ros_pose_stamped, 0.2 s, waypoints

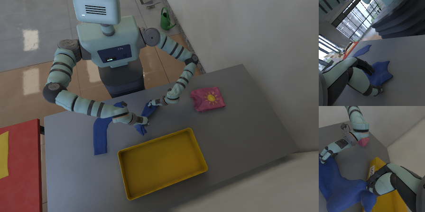R 545 44 162, 0 1 -100, 34 94 0, 0, tips 11 34 103, 17 45 105, 3 46 104. L 401 156 16, -3 -12 -99, 22 97 -13, 40, tips 12 -13 105, 18 -66 105, 4 -66 105. Base. Camera 791 25 998, -36 16 -92, 31 95 4
right_pose: {position: {x: 0.5449, y: 0.0442, z: 0.1621}, orientation: {x: -0.172, y: -0.985, z: -0.003, w: 0.002}}
right_gripper: {position: 0.0000}
right_thumb: {thumb_x: 0.0113, thumb_y: 0.0344, thumb_z: 0.1031}
right_index: {index_x: 0.0167, index_y: 0.0455, index_z: 0.1054}
right_middle: {middle_x: 0.0028, middle_y: 0.0461, middle_z: 0.1044}
left_pose: {position: {x: 0.4015, y: 0.1556, z: 0.0157}, orientation: {x: -0.112, y: -0.992, z: 0.063, w: 0.006}}
left_gripper: {position: 0.0400}
left_thumb: {thumb_x: 0.0125, thumb_y: -0.0131, thumb_z: 0.1046}
left_index: {index_x: 0.0177, index_y: -0.0656, index_z: 0.1054}
left_middle: {middle_x: 0.0037, middle_y: -0.0659, middle_z: 0.1055}
base: {forward: 0.0000, left: 0.0000, turn_left: 0.000}

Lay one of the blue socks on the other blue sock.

right_pose: {position: {x: 0.5446, y: 0.0441, z: 0.1622}, orientation: {x: -0.172, y: -0.985, z: -0.002, w: 0.002}}
right_thumb: {thumb_x: 0.0159, thumb_y: 0.0572, thumb_z: 0.0919}
right_index: {index_x: 0.0166, index_y: 0.0271, index_z: 0.0963}
right_middle: {middle_x: 0.0039, middle_y: 0.0394, middle_z: 0.1013}
left_pose: {position: {x: 0.4009, y: 0.1558, z: 0.0133}, orientation: {x: -0.112, y: -0.992, z: 0.063, w: 0.007}}
left_gripper: {position: 0.0328}
left_thumb: {thumb_x: 0.0135, thumb_y: -0.0201, thumb_z: 0.1036}
left_index: {index_x: 0.0177, index_y: -0.0616, index_z: 0.1044}
left_middle: {middle_x: 0.0037, middle_y: -0.0639, middle_z: 0.1045}
